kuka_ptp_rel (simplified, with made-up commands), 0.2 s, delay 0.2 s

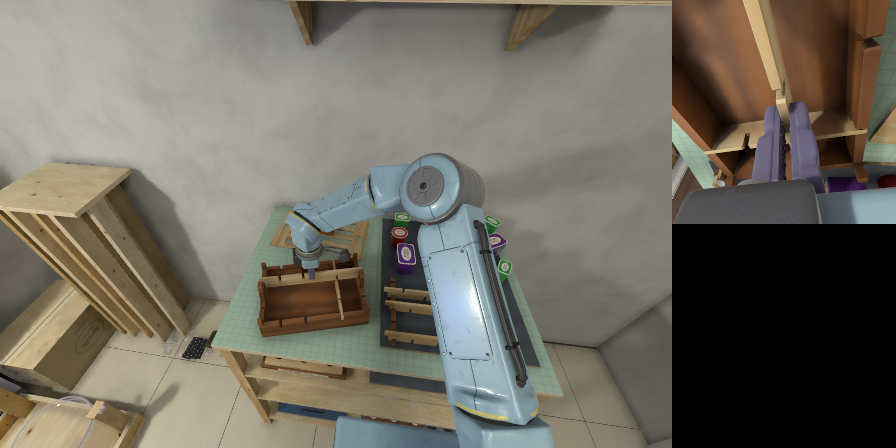R joints -10 53 42 96 -59 58 -50, 499 328 100, -1 0 -100, 97 26 -1, 5. Torso joints 546. Camera 23 196 739, 73 10 -68, 13 -99 0

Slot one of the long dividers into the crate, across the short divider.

PTP_REL {A1 -0.53, A2 1.25, A3 -0.92, A4 -0.05, A5 -0.51, A6 -1.46, A7 1.05}
GRIP(0.0)
